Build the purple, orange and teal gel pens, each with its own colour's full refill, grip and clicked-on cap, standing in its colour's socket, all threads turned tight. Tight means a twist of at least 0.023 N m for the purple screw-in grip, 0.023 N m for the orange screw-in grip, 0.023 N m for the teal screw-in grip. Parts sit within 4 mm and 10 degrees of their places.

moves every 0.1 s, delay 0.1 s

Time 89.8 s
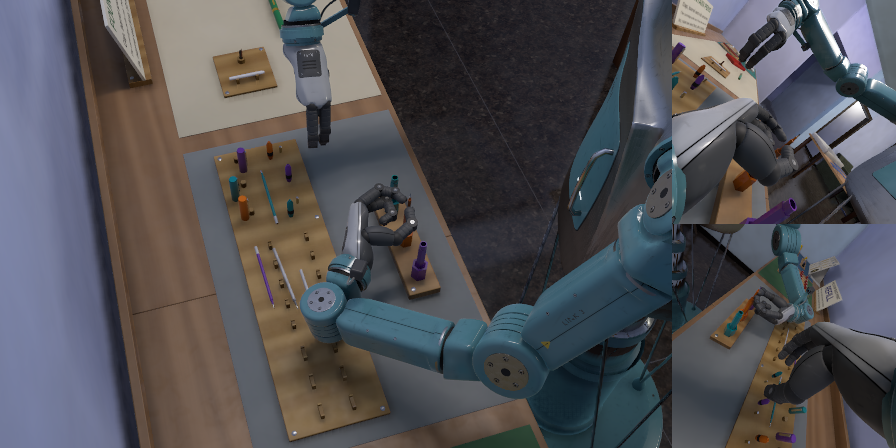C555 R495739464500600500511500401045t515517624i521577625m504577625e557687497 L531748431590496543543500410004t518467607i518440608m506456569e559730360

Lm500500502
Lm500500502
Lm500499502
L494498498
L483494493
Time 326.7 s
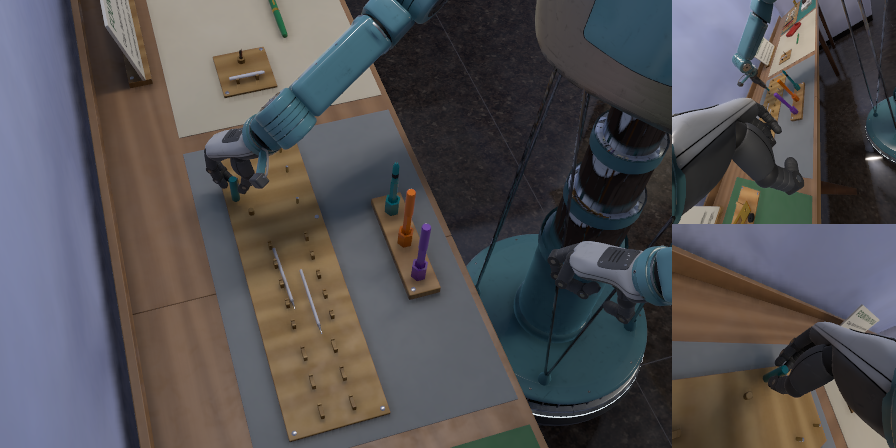C555 R459765453500600499412500547016t515531625i521561626m504562625e533688487 L582724375500600500578500438029t516483607i516423608m506456575e663645357

Rt500505500i500494500m500495500
Rt500505500i500494500m500495500
Rt500499500i500499500m500497500
Rt500505498i500497498m500499499
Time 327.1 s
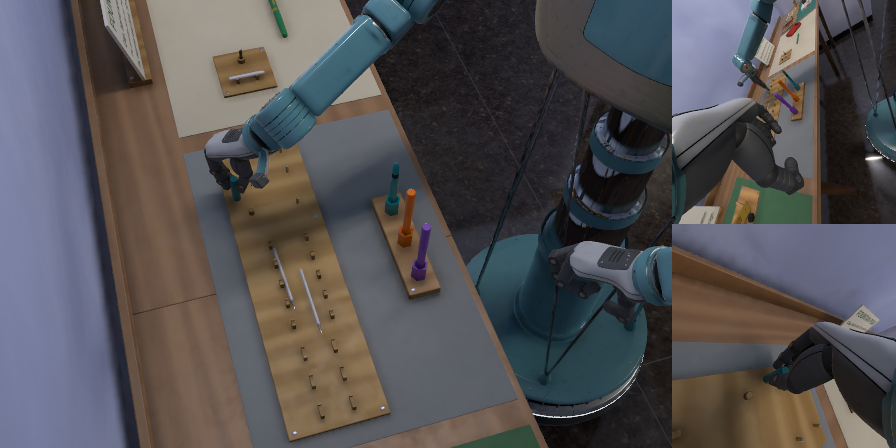C555 R459764453500600499412500547008t515533625i521556626m504557626e533688487 L582724375500600500578500438029t516483607i516423608m506456575e663645357

Rt501510496i500495497m500499498
Rt501514496i500493497m500498498
R500498500t501511497m500497498
R502490500500499500500m500495498
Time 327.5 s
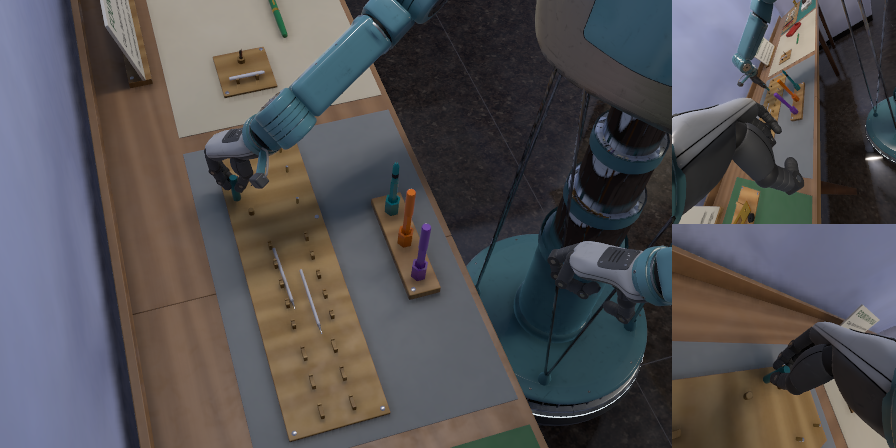C555 R459764454500600499412500547005t516536624i522554625m504558625e533688487 L582724375500600500578500438029t516483607i516423608m506456575e663645357

R505480499500496500500
R517477498501488500500
R531477496501479501500
R542477495500471501500e519514553
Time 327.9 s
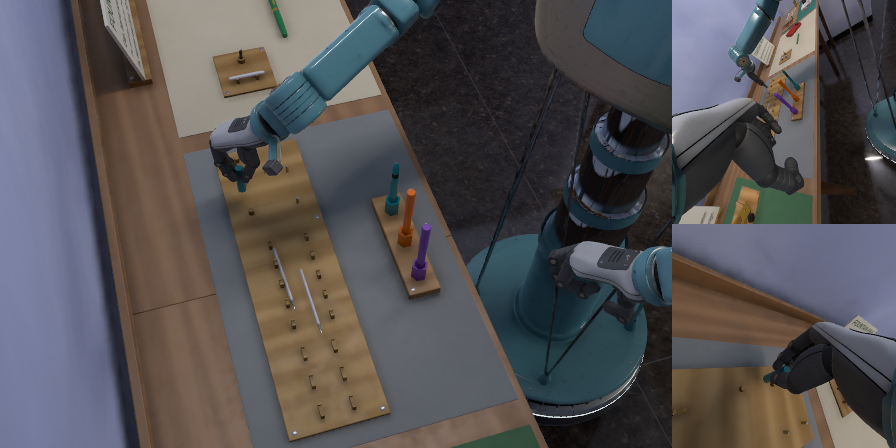C555 R464757453500600500407500536004t516536624i522554625m504558625e536692494 L582724375500600500578500438029t516483607i516423608m506456575e663645357

R549474494500466500500e514506556
R553474493500464499500e510499553
R553474492500463499500e505494548
R553473492500463500500e499488544
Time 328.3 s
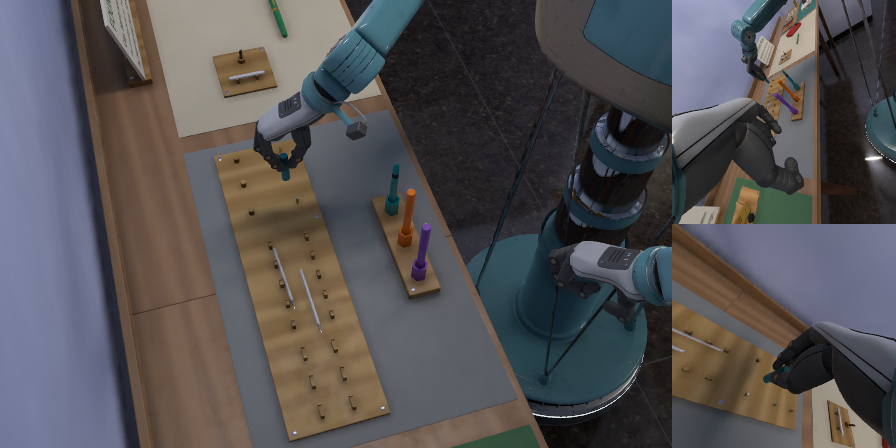C555 R485746450499600499401499488004t516536624i522554625m504558625e542695517 L582724375500600500578500438029t516483607i516423608m506456575e663645357

R553473492500463500500
R553473492500463500500
R553474492500463500500
R550476493501465499500
